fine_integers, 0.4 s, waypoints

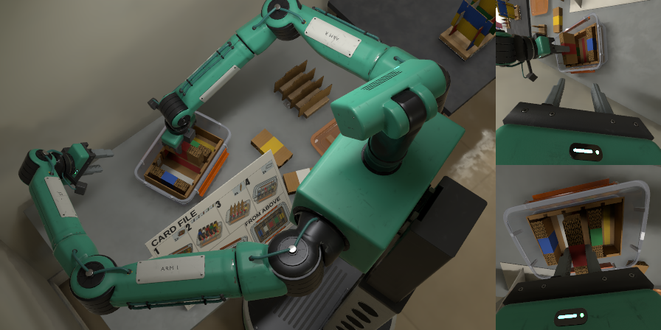R 581 38 136, -1 0 -100, 14 -99 0, 26. L 667 247 269, -20 -68 -71, 20 68 -71, 50. Base. Camera -10 584 1749, 22 -35 -91, -80 -60 3
58058,3813,13587,-31307,-2141,197,2584,66697,24745,26876,-4053,-27735,11520,5045,0,0,0

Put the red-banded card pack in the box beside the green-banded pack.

57907,3833,8003,-31305,-2142,164,22,66711,24752,26869,-4052,-27733,11524,5045,-4,6,2
